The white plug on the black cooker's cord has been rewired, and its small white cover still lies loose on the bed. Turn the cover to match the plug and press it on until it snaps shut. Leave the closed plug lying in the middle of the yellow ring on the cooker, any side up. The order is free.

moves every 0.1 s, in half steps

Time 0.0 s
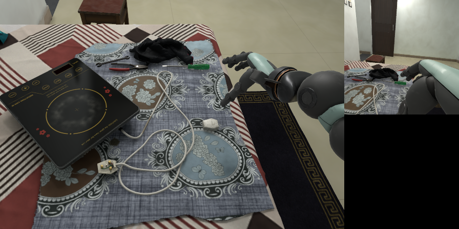C552 R541595351451583528518478596096t515488623i526605624m505606625r484606622l460602603e632557291

hold
Rm500498500
Rm500481499r501490501l500498501
Rm500456485r504458494l505476507
Rm500446462r505437467l511447495
Ri500499500m500461457r503451447l512441467
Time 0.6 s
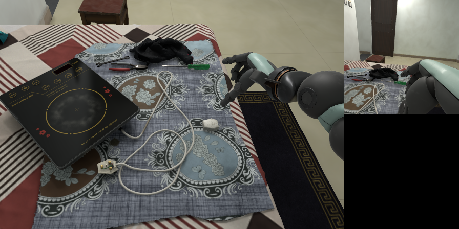C552 R541595351451583528518478596075t515488623i526605624m505552598r489548601l470558605e632557291

Rm500484471r501480455l507464454
Rm500496488l501492467
Ri500501500m500499494r500501493l499502486
Ri500499501m500500495l500501494
R510496510496494502500t500503501i499492501m500500497r500500499
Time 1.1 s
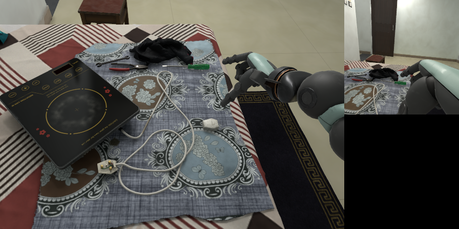C552 R541595351451583527517479596071t515488623i526604625m505543575r489540566l473538561e632557291

R527488524488484503500t500507501i499488501
R539484531484482505500t500510501i499488500
R534484525485484507500t500510501i499490500
R525486520488484506500t500510500i499490500
R525488520491486506500t500510500i500495500
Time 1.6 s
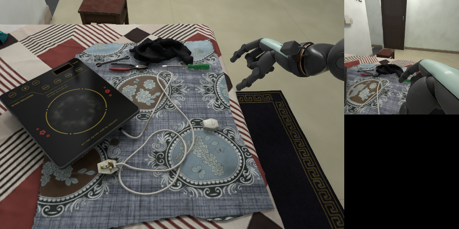C552 R549591358445583508503492600046t515503625i524585626m505543574r489540566l473537560e645554282

R523490519491488506500t500510500i500495500
R520490517492488504500t500504500i500494500m500500499
R518488516492488504500t500499500i500499500m500501500
R520490517490488503500t500501500i500501500m500501500
R519490518490488503500i500498500m500500501
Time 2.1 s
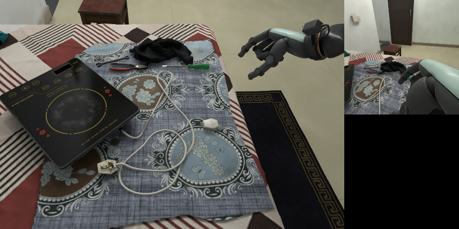C552 R555588362442581495492501600039t515509625i524581626m505544574r489540566l473537560e638554271

R517490517492486504500t500511500i499488499m500499498r500500498l500500498
R518492516491486506500t499500500i500501500m500499500r500500501l500501500
R518494513490490503500t500502500i500501500r500500501l500500501
R515496511494492501500t500497499i501507500m500500501r500500501l500500501
R506498505497494500500t500499500
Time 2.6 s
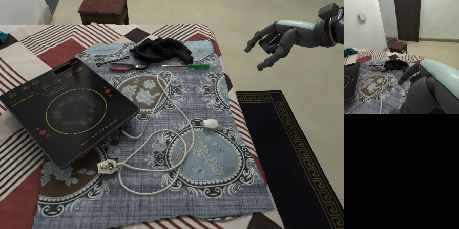C552 R560586366440579485483506598034t515512624i523580626m505543574r489540566l473538560e627556276

R502500501497496500500
hold
hold
hold
R500502500
R500510500e500510500
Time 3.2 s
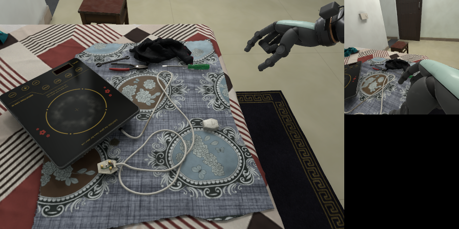C552 R560586366440579483482507598036t515511625i524582625m505543574r489540566l473538560e626556278

R500520500e500522500
R500530500e500532500
R500538500e500538500
R500546500e501540498
R500550500e501540496
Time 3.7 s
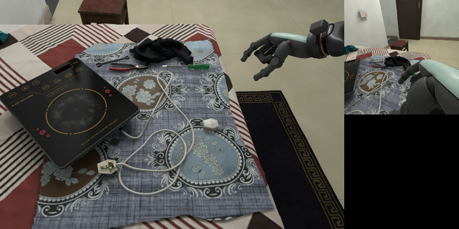C552 R560596366440579483482507598036t515511625i524582625m505543574r489540566l473538560e626565278

R500546500e501540498
R500540500e500540500
R500538500e500540500
R500540500e501540498
R500540500e500540500
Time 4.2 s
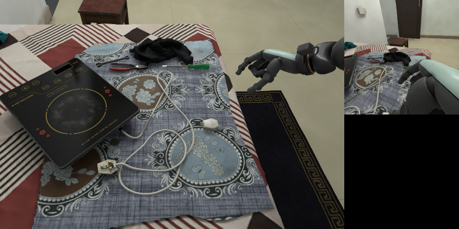C552 R560608366440579483482507598036t515511625i524582625m505543574r489540566l473538560e626576277

R500540500e500540500
R500538500e500540500
R500540500e500540500
R500542500e501540498
R500540500e500540500
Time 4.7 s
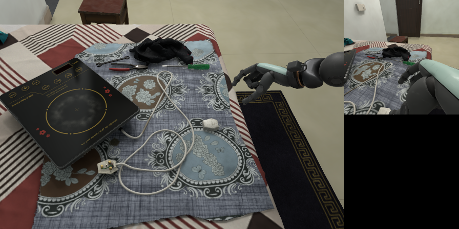C552 R560619366440579483482507598036t515511625i524582625m505543574r489540566l473538560e626587277

R500538500e500540500
R500538500e500540500
R500538500e500540500
R500540500e500540500
R500540500e500540500
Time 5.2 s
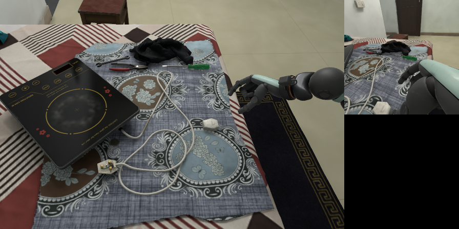C552 R560630366440579483482507598036t515511625i524582625m505543574r489540566l473538560e626598277

R500538500e500540500
R500538500e500540500
R500538500e500540500
R500534500e499540502
R500524500e499538504
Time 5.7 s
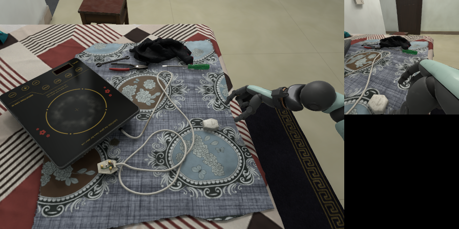C552 R560641366440579483482507598036t515511625i524582625m505543574r489540566l473538560e626609278

R500514500e499522504
hold
hold
hold
hold
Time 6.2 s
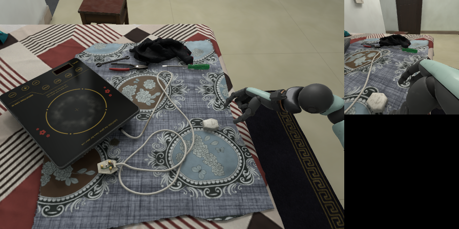C552 R560642366440579483482507598036t515511625i524582625m505543574r489540566l473538560e626612278

R473514493
R446528486500498500500
R446534483
R459536488500498500500
R474534491
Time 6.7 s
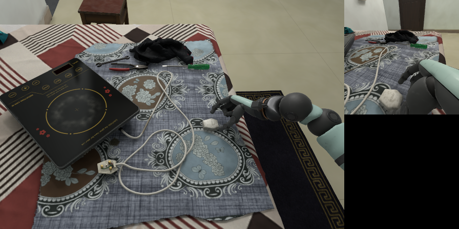C552 R548650363441578482480508598036t515511625i524582625m505543574r489540566l473538560e630612278

R482528494
R489522495500500500500
R495514496
R498510499
R498506499500498500500
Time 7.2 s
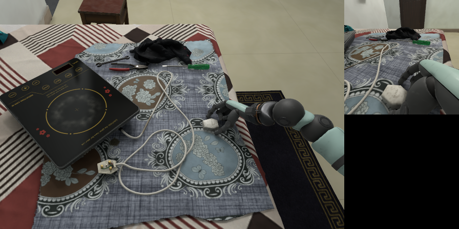C552 R546654362441578482480508598036t515511625i524582625m505543574r489540566l473538560e631612278

hold
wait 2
R498500499t500502499i500498500
R497498500500502500500t499505499i499495500
R497498500t500505500
Rt500504500i500495500
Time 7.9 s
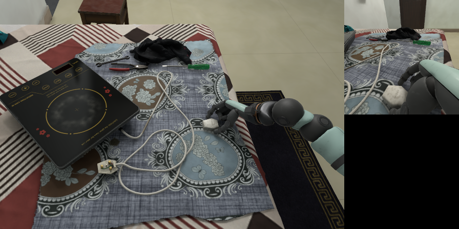C552 R546654362441578482480508598030t515515624i523578625m505543574r489540566l473538560e631612279

R500498500t500503500i500495500
Rt500503500
Rt500503500i500496500
Rt500504500i500496500
Rt500499500i500499500
Rt500509499i499492499m500500499r500500499l500500499
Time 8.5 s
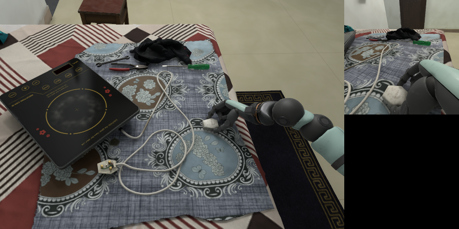C552 R546654362441578482480508598024t515518624i523572626m505543574r489540566l473538560e631612278

Rt502519496i499483495m500500497r500500497l500500497
Rt502526493i498477492
Rm500500497r500500497l500500498
Rt504526493i498476492m500500497r500500497l500500498
R500498500m500500497r500500497l500500498
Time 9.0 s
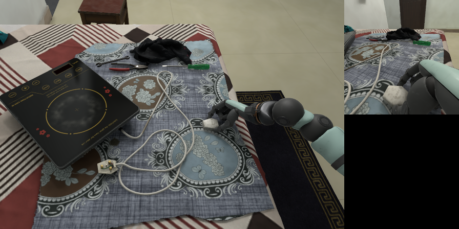C552 R546654362441578482480508598021t513521624i523570625m505543570r489540562l473538556e631612278

R498484499500498500500m500500497r500500497l500500498
R492466494500496503500
R475452487498496506500m500500497r500501497l500501498
R456446476498494506500
R435452463498492506500m500500497r500501498l500501498
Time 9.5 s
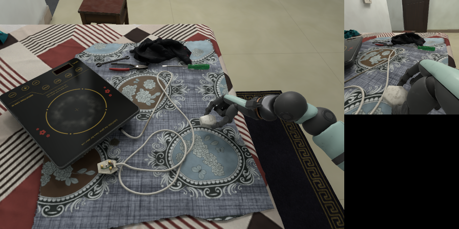C552 R541644359439576479476508597021t513521624i523570625m505543566r488541558l473539553e630612280

R424464455499492509500
R417478447497492510500t506526493m500501498r500501499l500501498
R415488446497492510500
R414498448499494509500
R413504450499494509500
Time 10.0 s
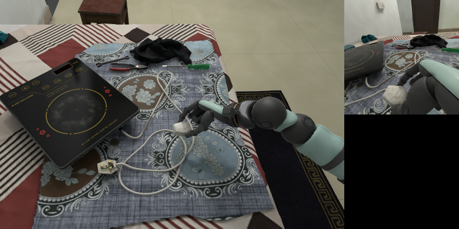C552 R518638345435571473469507595021t514521624i523570625m505544563r488542556l472540551e629613287

R414510448497492508500
R416514449497492508500
R419518451499492509500
R427518455499494509500
R446514466498496506500
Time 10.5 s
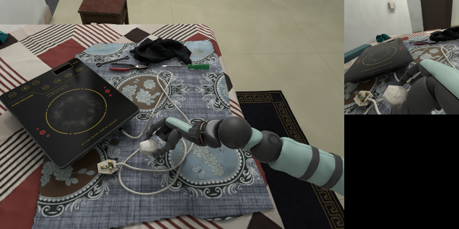C552 R495642331431565467462507592021t515521624i523570625m505544563r488542556l472540551e619613293

R464512479499496504500
R481508489
R490504493
R495502496
hold
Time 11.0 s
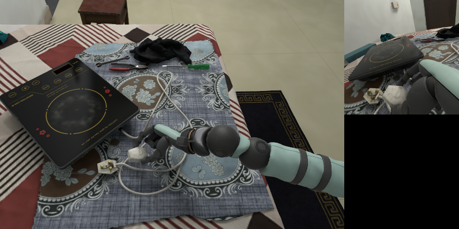C552 R489644327431563466460506591021t515521624i523570625m505544563r488542556l472540551e615613294

R500500500
R500500500
hold
hold
R472496487500498500500
R447492474500498497500
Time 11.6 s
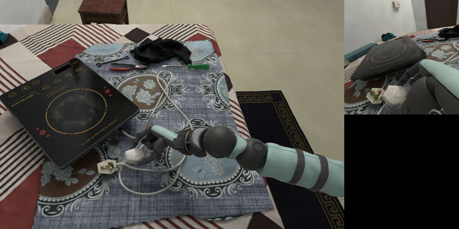C552 R485643325431564465459506591021t515521624i523570625m505544563r488542556l472540551e613612294

R431492472500498497500
R436498476500496497500
R452504485
R466508493501498498500
R477510498
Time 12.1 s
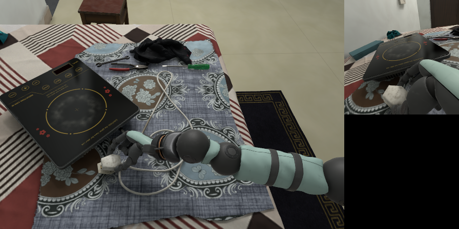C552 R471644320434565463457507590021t515521624i523570625m505544563r488542556l472540551e600610296

R486508499
R493506500
hold
hold
hold
R499502502
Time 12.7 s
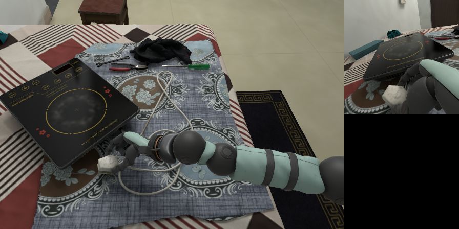C552 R469645320433565463457507590021t515521624i523570625m505544563r488542556l472540551e598609296

hold
R498502503500500503500
R499504502
R499504502500500503500
R497504500500500503500
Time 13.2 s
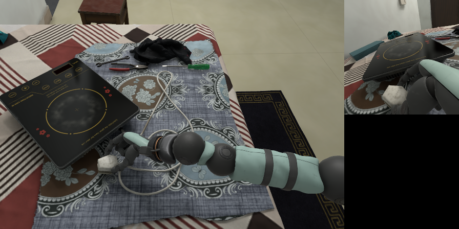C552 R469646321432564464457506590021t515521624i523570625m505544563r488542556l472540551e598609296

R497504500500500503500
R497502500500500503500
R499502502500502503500
R499502502
R498502499
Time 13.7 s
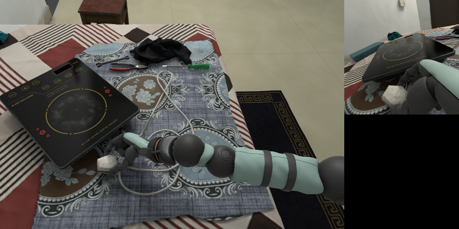C552 R468647321431563464458505590021t515521624i523570625m505544563r488542556l472540551e597609296

hold
hold
hold
R500504500
R498508499500498497500
R497508500
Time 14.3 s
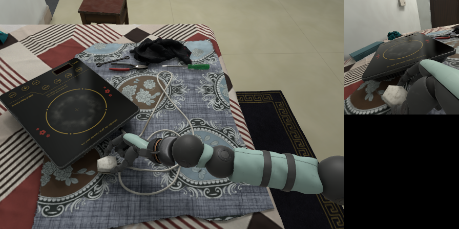C552 R468647321431563464457505590021t515521624i523570625m505544563r488542556l472540551e597609296

R497506500
R500504500
hold
hold
hold
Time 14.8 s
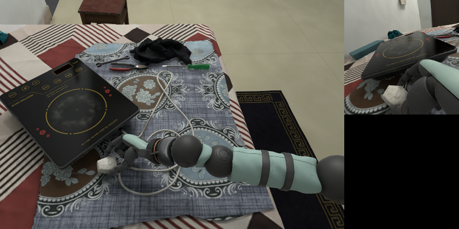C552 R468648321432563464457505590021t515521624i523570625m505544563r488542556l472540551e597609297

R500502500t503513498i499487497
Rt500501500i500499500
Rt500499500i500501500
hold
R500500500t500500499i500501500
R500498500t500499500
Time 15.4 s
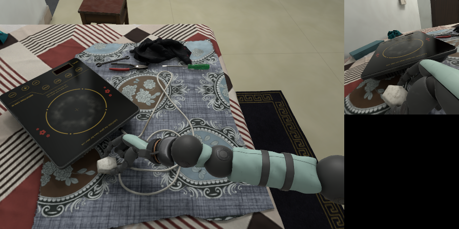C552 R468648321432563464457505590025t515518624i523573626m505544563r488542556l472540551e597609297

Rt500495500i501504500m500500501
R500498500t500492500i501509500m500499505r500499505l500499504
Rt500494500m500498507r500498506l501498506
Rm500499507r500498506l500498506
R500496500501500498500i500501500m500500506r500499505l500499504
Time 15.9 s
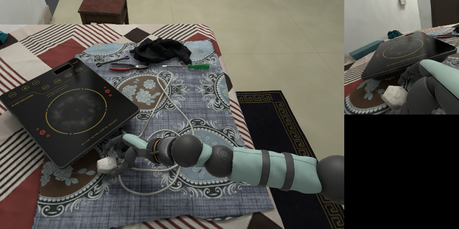C552 R468648321432564464457505590036t515511624i524581626m505543571r489540563l473537557e597609297

R500480497503500492500m500501504l500500503
R500464490505502489500r500500502
R505462476509502487500
R514472463508500486500r500500501
R516492465507500487500
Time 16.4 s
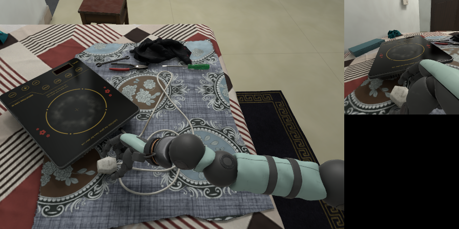C552 R470641315439573468458504591037t515511624i524581626m505543574r489540566l473538559e596609294

R510508475507502490500
R503514485505500494500
R500514493502500494500
hold
R500502500
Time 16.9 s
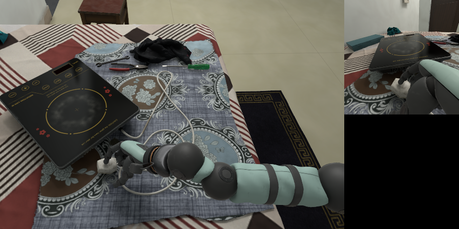C552 R471644312443577471459504591037t515511624i524581626m505543574r489540566l473538559e594608292

hold
hold
R500504500
R501508498
R503510500
R506514499500500500500
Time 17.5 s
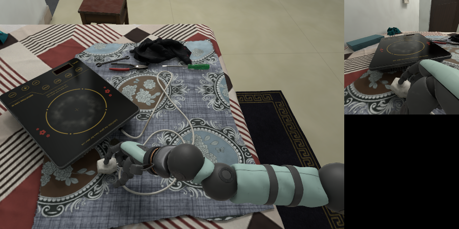C552 R471644313442576471459503591037t515511624i524581625m505543574r489540566l473538559e595608292

R506516499
R508520499
R508524499
R511526498
R511526498i500501501
